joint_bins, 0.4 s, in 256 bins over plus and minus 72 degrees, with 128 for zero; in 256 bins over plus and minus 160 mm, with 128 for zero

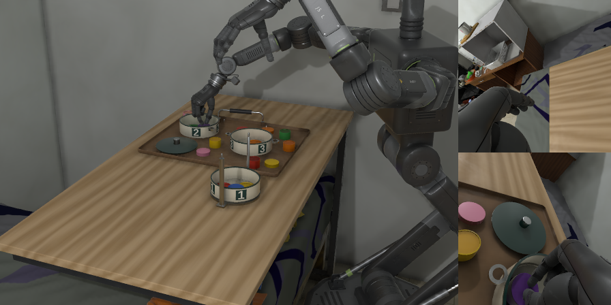R joints 92 56 -115 67 117 -33 -28, 589 -412 59, -1 -1 -100, 91 41 -1, 0, tips 15 37 124, 16 55 125, 6 44 74, -10 41 66, -21 39 59. L joints 107 44 -49 79 68 -109 25, 525 317 493, 0 0 -100, -100 0 0, 96, tips 15 12 123, 21 -106 124, 4 -106 125, -13 -107 122, -28 -104 102. Torso joints 282. Base. Camera 672 1602 832, -8 -91 -41, -100 9 1

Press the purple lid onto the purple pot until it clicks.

124 127 130 125 129 130 125 0 128 124 130 128 133 130 128 128 128 128 128 128 128 128 128 128 128 128 128 128 128 128 255 128 128 128 128 128 128 128 128 128 128 128 128 128 128 128 128 128 128 128
